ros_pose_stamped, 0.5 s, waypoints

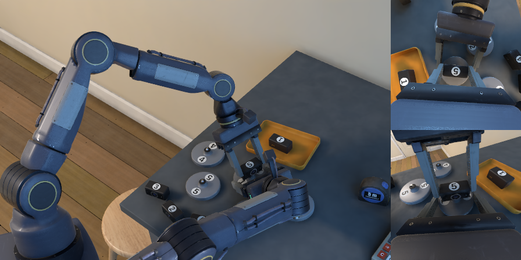R 584 247 888, -23 82 -52, 96 27 0, 89. L 581 256 926, 19 -47 -86, -93 -38 0, 59. Camera 357 -824 2162, 7 71 -70, 97 -20 -11
right_pose: {position: {x: 0.5839, y: 0.2469, z: 0.8880}, orientation: {x: -0.528, y: -0.696, z: -0.295, w: 0.388}}
right_gripper: {position: 0.0886}
left_pose: {position: {x: 0.5814, y: 0.2557, z: 0.9260}, orientation: {x: 0.802, y: -0.538, z: 0.216, w: 0.145}}
left_gripper: {position: 0.0594}

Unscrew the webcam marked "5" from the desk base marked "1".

right_pose: {position: {x: 0.5844, y: 0.2473, z: 0.8888}, orientation: {x: -0.530, y: -0.693, z: -0.297, w: 0.388}}
right_gripper: {position: 0.0732}
left_pose: {position: {x: 0.5803, y: 0.2546, z: 0.9247}, orientation: {x: 0.954, y: -0.154, z: 0.253, w: 0.041}}
left_gripper: {position: 0.0473}
